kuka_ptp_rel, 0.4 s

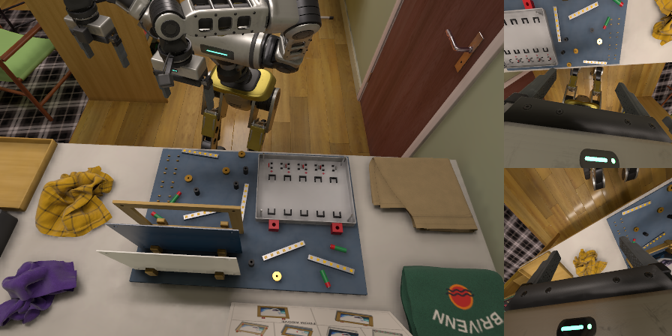R joints -12 134 47 105 -40 101 -137, 322 -244 1169, 0 0 -100, 0 100 0, 110. L joints 147 13 -117 76 -35 97 -127, 399 56 1185, 0 0 -100, 0 -100 0, 110. Torso joints 345. Base. Camera 844 389 1726, -49 -18 -86, -34 94 0

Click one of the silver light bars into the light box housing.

R: PTP_REL {A1 0.26, A2 -0.23, A3 -0.01, A4 0.22, A5 0.01, A6 0.09, A7 0.08}
L: PTP_REL {A1 0.22, A2 0.21, A3 0.07, A4 0.32, A5 -0.01, A6 0.02, A7 0.12}
SET_base({forward 75.0, left 7.7, turn_left 12.41})
